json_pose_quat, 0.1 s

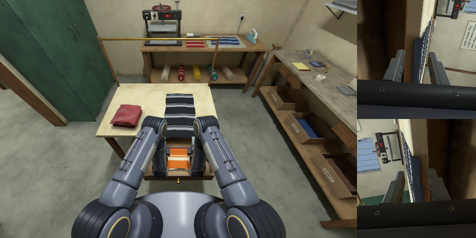R 525 -100 802, 98 0 -17, -17 0 -98, 36. L 523 99 802, 98 0 -18, 18 0 98, 36. Base. Head 0 50. Camera 51 0 1600, 64 0 -77, 0 -100 0
{"right": {"position": [0.525, -0.100, 0.802], "rotation": [0.454, -0.542, 0.542, -0.455], "gripper": 0.036}, "left": {"position": [0.523, 0.099, 0.802], "rotation": [0.453, 0.542, 0.542, 0.454], "gripper": 0.036}, "base": [0.000, 0.000, 0.000], "head": [0.000, 0.872]}

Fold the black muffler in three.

{"right": {"position": [0.537, -0.100, 0.801], "rotation": [0.453, -0.543, 0.543, -0.454]}, "left": {"position": [0.536, 0.099, 0.800], "rotation": [0.454, 0.541, 0.542, 0.455]}, "head": [0.002, 0.871]}
